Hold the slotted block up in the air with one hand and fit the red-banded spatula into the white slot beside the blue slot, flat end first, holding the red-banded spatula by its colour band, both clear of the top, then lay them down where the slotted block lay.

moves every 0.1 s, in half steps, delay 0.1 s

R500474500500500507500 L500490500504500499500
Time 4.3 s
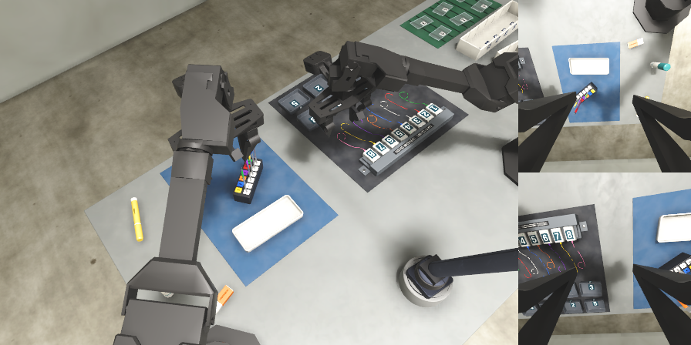C556 R528678398503600500415502448066 L468646351500600498414499449066

L499494498505492496500
L499500498508482491500
L497512500508462484500
L496526505509444476500
L497538510509432468500
L499546516511426464500
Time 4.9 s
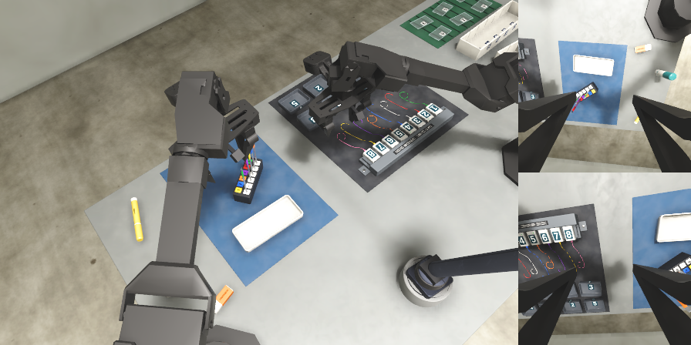C556 R528678398502600500415502448066 L468651352509600501427507432066

L499548518511424464500
L500548520511422464500
L500550520510422463500
L500550520512420462500
L500548520513420463500
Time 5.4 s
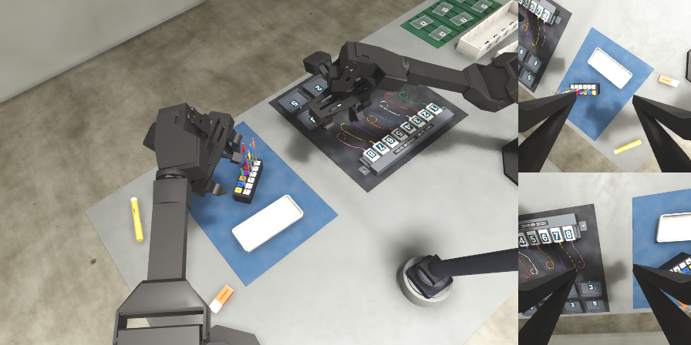C556 R528678398502600500415502448066 L468663356528595514476522405066

L499548523513420463500
L499546523511420464500
L498548524511420464500
L498548524511420464500
L498550524511422464500
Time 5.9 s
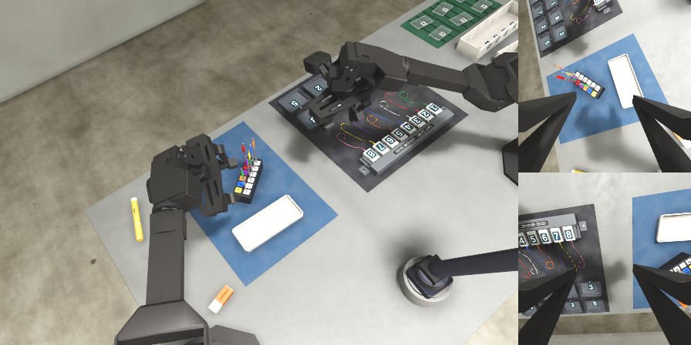C556 R528678398502600500415502448066 L468676360536586537535524409066

L499556526510422463500
L497568527505422464500
L499574528505420464500
L503580530505420464500
L502582533505430469500
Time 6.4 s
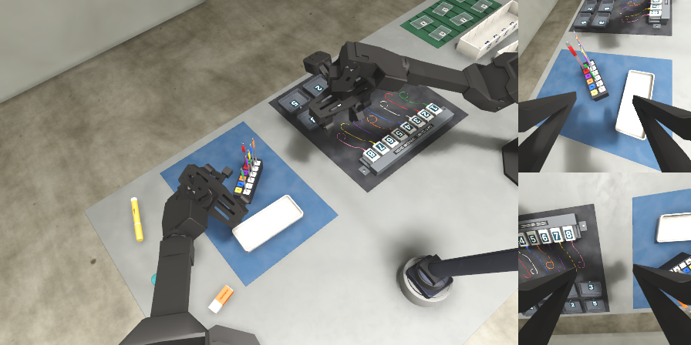C556 R528678398502600500415502448066 L468690365530576558581511443066

L503582535505446476500
L503576538504462485500
L501558539504476492500
L501538534
hold
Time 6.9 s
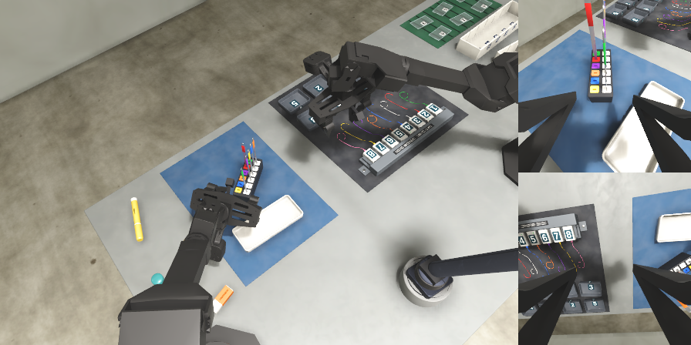C556 R528678398502600500415502448066 L468705372520571567595503469066

L499498516504494495500
hold
hold
hold
L499500516
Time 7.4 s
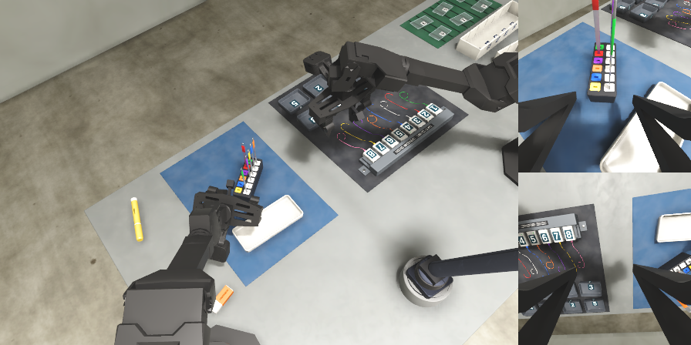C556 R528678398502600500415502448066 L468707373520571568596500472066

L498512524502500499500
L498528538501498494500
L500536550504498492500
L506538552504498492500
L512534551504498492500
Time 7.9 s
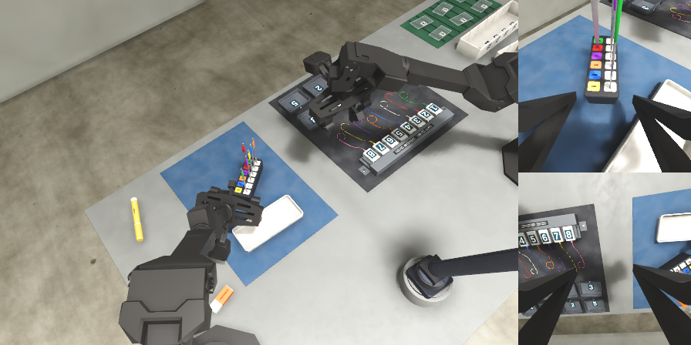C556 R528678398502600500415502448066 L469714377521571567595500470066

L513526545
L516516538
L510504527
L504492519506500498500
hold
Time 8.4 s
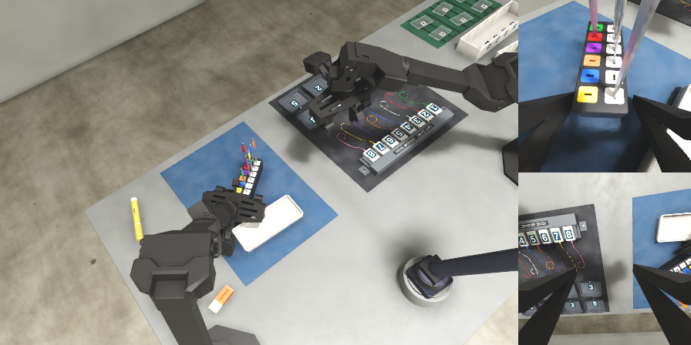C556 R528678398502600500415502448066 L470721382522571567596497472066

hold
hold
L498472521510500500500
L496460528513500501500
L493454530516498501500
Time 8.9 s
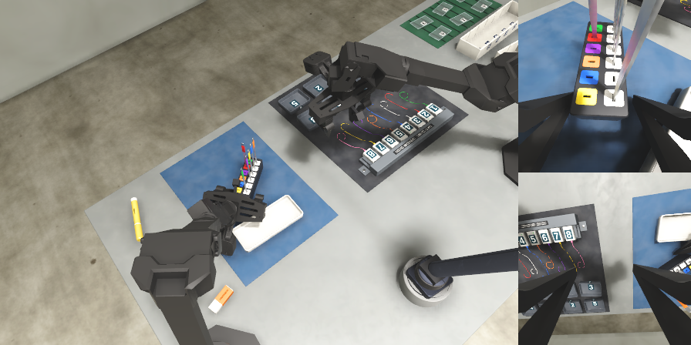C556 R528678398502600500415502448066 L470720382522571567596497471066

L493456530
L494464522
L497472517509500498500
L498476514
hold
